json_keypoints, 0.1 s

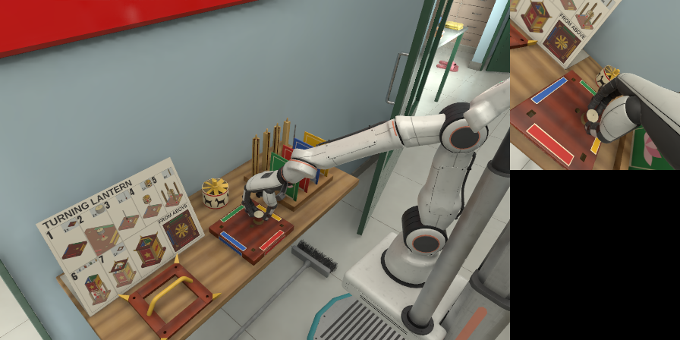R 503 272 64, -1 0 -100, 96 28 -1, 27, tips 21 42 176, 34 91 178, 9 90 177, -14 61 80, -31 59 72. Base. Camera -145 899 948, 58 -54 -61, -66 -75 3
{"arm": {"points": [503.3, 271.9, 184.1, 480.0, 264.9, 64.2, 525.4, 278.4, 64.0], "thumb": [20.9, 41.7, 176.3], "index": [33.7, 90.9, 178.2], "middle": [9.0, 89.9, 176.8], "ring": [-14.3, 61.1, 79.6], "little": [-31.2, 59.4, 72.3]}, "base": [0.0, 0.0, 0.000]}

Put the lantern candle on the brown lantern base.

{"arm": {"points": [503.2, 272.5, 184.6, 487.1, 267.4, 64.7, 518.3, 276.6, 64.6], "thumb": [22.9, 49.7, 175.3], "index": [32.7, 84.9, 177.1], "middle": [9.0, 87.9, 176.8], "ring": [-14.5, 61.5, 79.3], "little": [-30.4, 59.0, 72.6]}, "base": [0.1, 0.1, 0.000]}
